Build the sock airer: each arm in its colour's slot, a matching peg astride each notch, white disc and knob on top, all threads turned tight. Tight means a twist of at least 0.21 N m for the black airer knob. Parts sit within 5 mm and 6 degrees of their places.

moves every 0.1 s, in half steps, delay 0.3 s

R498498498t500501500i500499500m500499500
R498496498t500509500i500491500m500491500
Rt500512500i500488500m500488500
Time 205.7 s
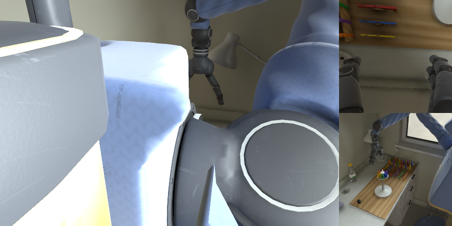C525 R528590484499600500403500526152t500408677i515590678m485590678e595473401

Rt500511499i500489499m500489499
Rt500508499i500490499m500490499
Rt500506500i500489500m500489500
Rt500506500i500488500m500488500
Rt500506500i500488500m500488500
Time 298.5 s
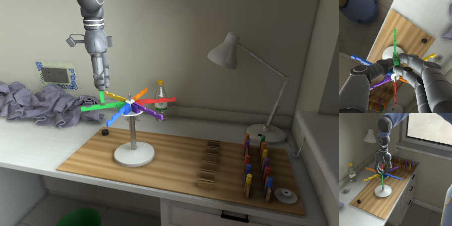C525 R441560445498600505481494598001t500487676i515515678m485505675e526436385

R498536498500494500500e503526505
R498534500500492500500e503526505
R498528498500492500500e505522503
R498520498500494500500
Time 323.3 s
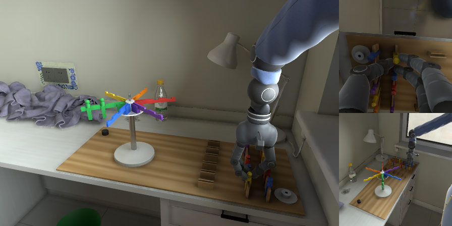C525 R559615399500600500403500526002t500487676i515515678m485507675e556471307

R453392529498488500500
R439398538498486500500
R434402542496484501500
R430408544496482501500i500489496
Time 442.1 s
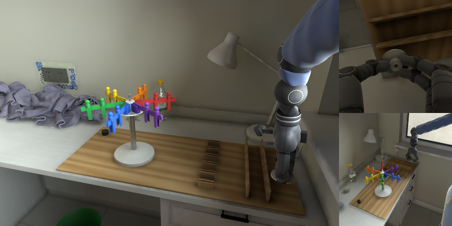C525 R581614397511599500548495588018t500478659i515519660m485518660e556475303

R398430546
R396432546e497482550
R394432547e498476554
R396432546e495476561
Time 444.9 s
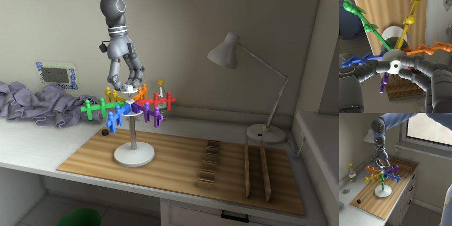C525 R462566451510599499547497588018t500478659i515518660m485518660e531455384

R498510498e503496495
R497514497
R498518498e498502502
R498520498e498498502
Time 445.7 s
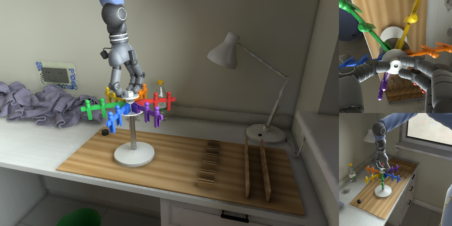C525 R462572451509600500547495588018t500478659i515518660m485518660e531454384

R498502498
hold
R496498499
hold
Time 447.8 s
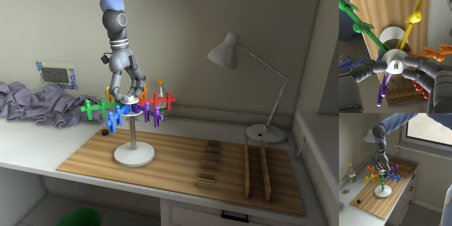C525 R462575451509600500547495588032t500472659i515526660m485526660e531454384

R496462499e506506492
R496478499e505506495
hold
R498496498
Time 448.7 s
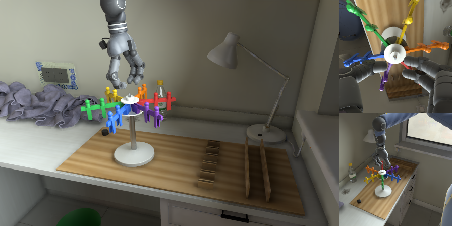C525 R462563451509600500547495588032t500472659i515526660m485526660e532455382

Rt500450512i500549512m500549512
Rt500465503i500539502m500539502
Rt500479497
Ri500509498m500509498
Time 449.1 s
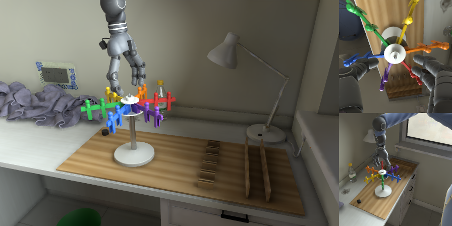C525 R462563451509600500547495588100t500438679i515561680m485561679e532455382

hold
Rt500502499i500498499m500498499
R496490499t500511500i500490500m500490500
R496480501t500512500i500489500m500488500
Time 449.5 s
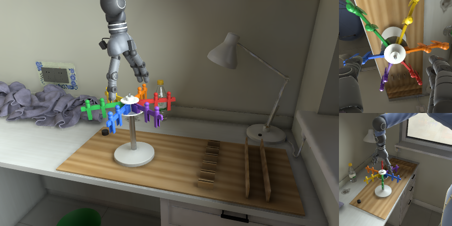C525 R462563451509600500547495588152t500409677i515590679m485590678e532454382

R491472506t500511500i500489500m500489500e498482500
R485468514500498502500t500508499i500490499m500489499e490478508
R472472523498498502500t500506500i500490500m500489500e484484520
R464478533t500505500i500489500m500489500e476492532
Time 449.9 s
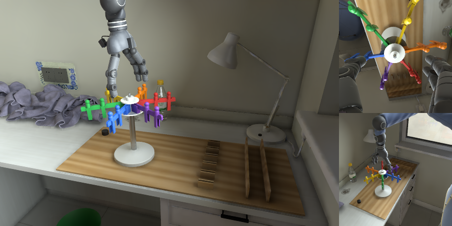C525 R462561452509600501547495588136t500420677i515579679m485579679e532454382

R458488540500498502500t500506500i500488500m500488500e470500540
R454496543t500507500i500489500m500489500
R452506542500498502500t500508500i500489500m500488500
R453512539t500508500i500488500m500488500
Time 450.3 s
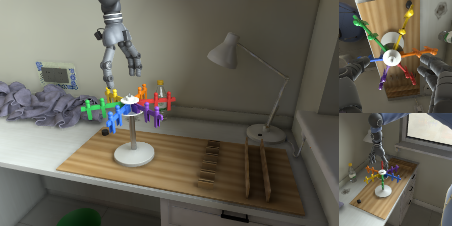C525 R456556457508600500546496589114t500428677i515566678m485565678e528449386

R453520537t500509500i500488500m500488500e470534542
R455526535t500509500i500488500m500488500
R458534534500498502500t500509500i500488500m500488500e468526538
R460536534t500509500i500488500m500488500e467500534
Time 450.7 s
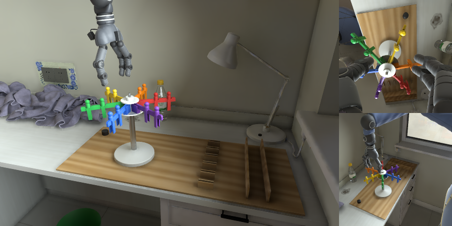C525 R447558467507600500545497589090t500438677i515551678m485550678e521451396

R462540531t500511500i500495500m500495500e468498532
R466538530502498502500t500512500i500494500m500495500
R467544528t500512500
R469546525501498504500t500502499i500498499
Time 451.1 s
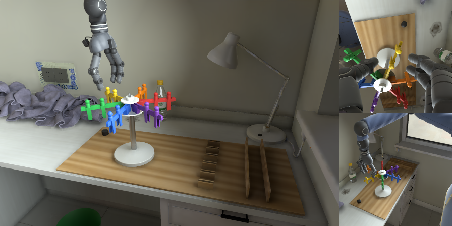C525 R439566474506600499544498590064t500450677i515537678m485536678e513455405

R469548525501498504500t500510498i500491498m500491498
R471548525t500505500i500499500m500499500
R470552523500498502500t500511498i500493499m500493498e473532525
R472550523500498502500t500500501i500503501m500504501
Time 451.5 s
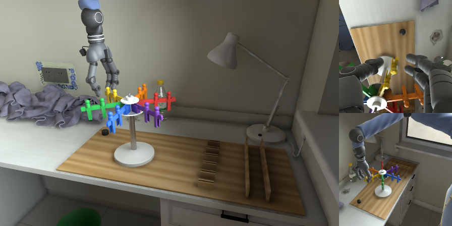C525 R431577481504600499543499590047t500462676i515532678m485531678e505461413

R474550522502498502500
R476554520502498502500t500497501
R476552520501498504500
R476554520
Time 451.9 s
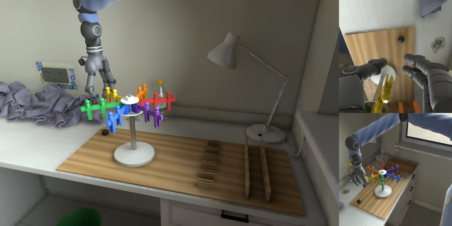C525 R426588486502600499542500591039t500468676i515529678m485529678e500465417

R478554519502498502500e471536519
R475554518502498502500e469534519
R477552517502498502500
R479556515
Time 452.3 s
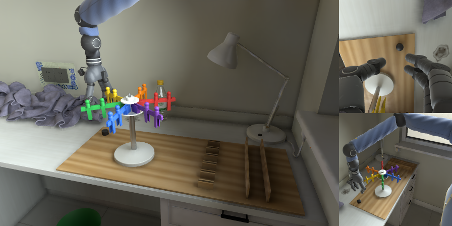C525 R422600491500600499541501591043t500466677i515532678m485532678e495474421

R483552514502498502500
R484548512
R488540509
R491534504e481524508
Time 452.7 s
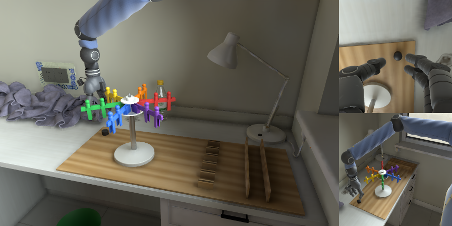C525 R417613495499600499540501592043t500466677i515532678m485532678e488484425

R494528501500500500500e488518503
R494518501e490514502
R496508501
hold
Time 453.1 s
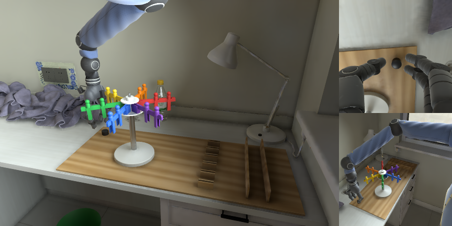C525 R415622497499600499539501592043t500466677i515532678m485532678e484489426

hold
R499510496
R501524496
R509532494
R518526490
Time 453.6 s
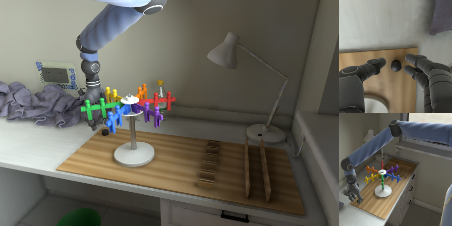C525 R415623497499600500539501592043t500466677i515532678m485532678e484489427

R524516488
R524508486
R514502491
hold
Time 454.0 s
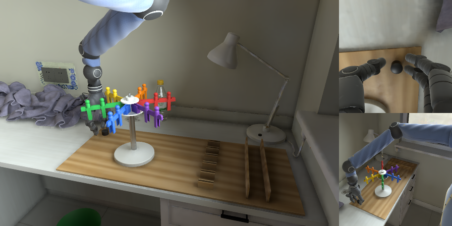C525 R417629496499600499539501592043t500466677i515532678m485532678e484493426

hold
Rt500504500i500496500m500495500
Rt500505500i500495500
Rt500505500i500495500m500494500
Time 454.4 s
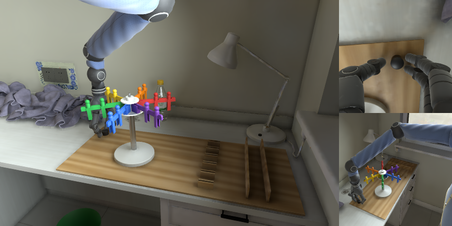C525 R421631494499600500539501592043t500466677i515532678m485532678e487494424

Rt500505500i500495500m500494500
Rt500505500i500495500m500495500
Rt500505500i500495500m500494500
Rt500505500i500495500m500494500
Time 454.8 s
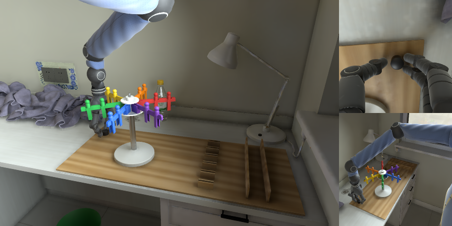C525 R421631495499600500539501592034t500471676i515528678m485527678e487494424

Rt500500501i500495500m500498500
Rt500502499i500498499m500498499
Rt500507497i500496498m500495498
Rt500512496i500493497m500492497
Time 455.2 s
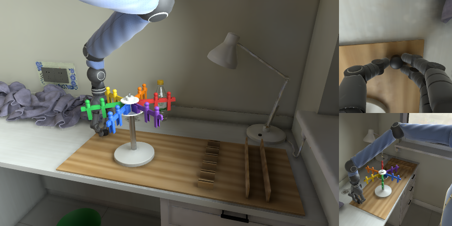C525 R421631495499600500539501592024t500476677i515522678m485522679e487494424

Rt500509497i500494498m500493498
hold
hold
R477486507e480496513
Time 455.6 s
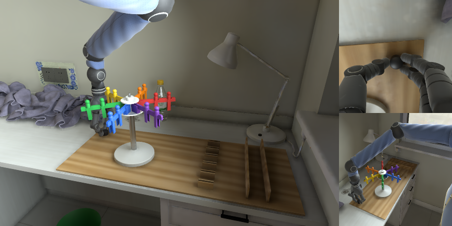C525 R421631495499600500539501592022t500477676i515521678m485521678e487494424

R460468515e471486519
R462434515e481464517
R477402507e500446508
R493380497e520436496
R504372491t500509497i500493498m500492497e525432492
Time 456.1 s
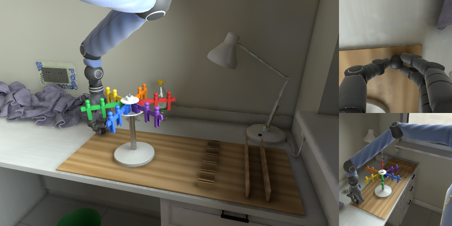C525 R417628496499600500539501592022t500477676i515521678m485521678e484492426

R513374487t500511497i500492498m500491497e528428488
R513374485t500511496i500492497m500490497e528428486
R516376480e531430481
R519382475498498500500e532436476
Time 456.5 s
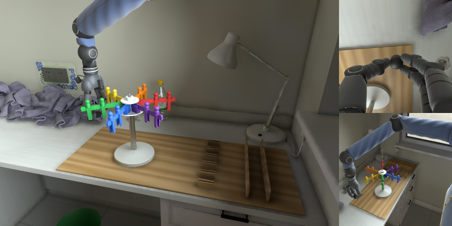C525 R415605496499600500539500592022t500477676i515521678m485521678e488479425

R526386471498490500500
R529408467498476498500e534440470
R525432474498454498500e517414476
R518454480498434500500e496392482
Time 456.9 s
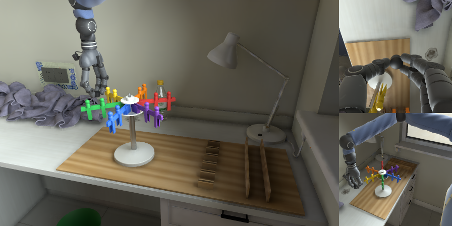C525 R420577492499600501538500593021t500477676i515521678m485521678e498460419

R514466482500426500500e495414485
R514472482500424498500e501448485
R516478482500426498500e509468484
R516478482498426500500e509472484
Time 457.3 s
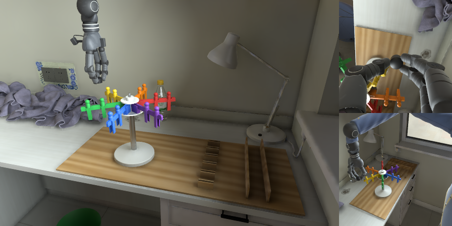C525 R425565487499600500508500600021t500477676i515521678m485521678e499444415

R514480482498426500500e511474483
R513482483500424500500e509480486
R512484481500426498500e513492487
R513484483500426498500e511490487
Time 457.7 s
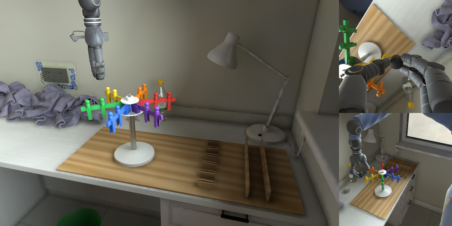C525 R429560483499600500455500589021t500477676i515521678m485521678e501434411

R513488483500426500500e509484486
R514488482500426500500e507478484
R514488482500426500500e507476484
R513490483500426500500
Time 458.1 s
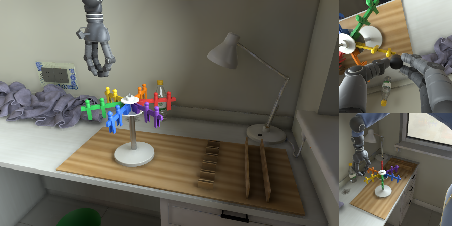C525 R432557480500600500415500553021t500477676i515521678m485521678e503430408

R513492483500426498500
R513492483500426498500
R513494483500424500500e503480487
R513494483500424500500e505478485
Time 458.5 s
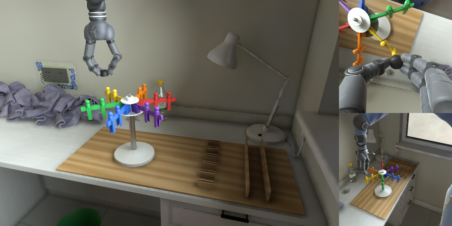C525 R435555477499600500400499500021t500477676i515521678m485521678e505425404

R514494482500424500500e515500486
R514496482500426498500e526518486
R514498482500426500500e519510485
R513498483500426500500e513502487
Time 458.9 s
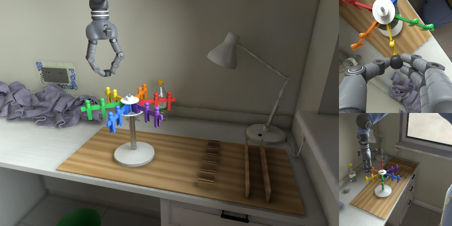C525 R439555473499600500419500441021t500477676i515521678m485521678e506420400

R513496483500426500500e515502486
R513496483500426498500e517504486
R514498482500424498500e527522484
R514498480500424500500e527520482
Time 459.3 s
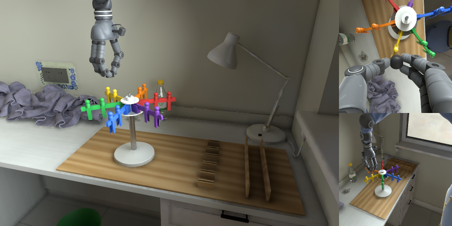C525 R443555470499600500461500408021t500477676i515521678m485521678e510421397

R516498480500426500500
R514498482500426500500
R513498483500426500500e525518482
R514498480500426500500e527524482
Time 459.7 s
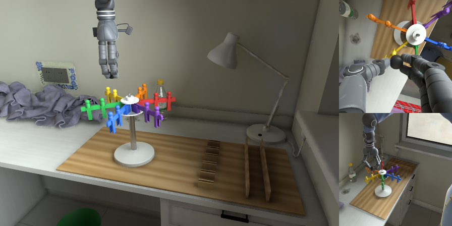C525 R446555466500600500508500400021t500477676i515521678m485521678e514423394

R517502478500424498500e522510481
R518500480502424498500e514494480
R516500480500426500500e522510479
R517500478500426500500e530526477
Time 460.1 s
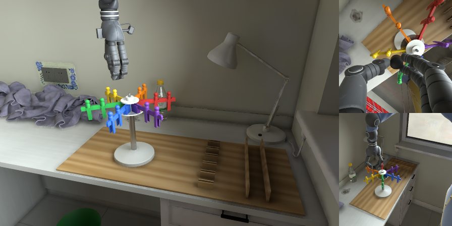C525 R450555462499600500565501424021t500477676i515521678m485521678e518424389

R521506475500426500500
R523506474500426500500
R521508475500428498500
R519510475500436498500e523516476
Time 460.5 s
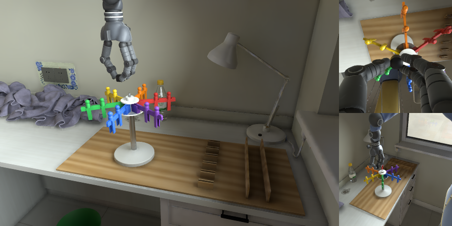C525 R455556458499600501595501469021t500477676i515521678m485521678e523426384

R517520478500456500500e528540479
R514526482500478500500e524542486
R508518490
hold
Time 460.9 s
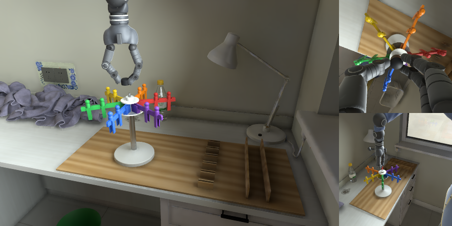C525 R459558454500600500599500513021t500477676i515521678m485521678e526426380

R496498499
R495496497
hold
hold
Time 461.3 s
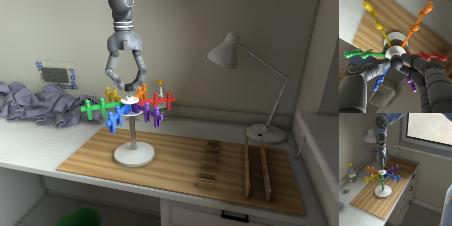C525 R462562452499600500597501523021t500477676i515521678m485521678e529431378

hold
R500496498
hold
hold
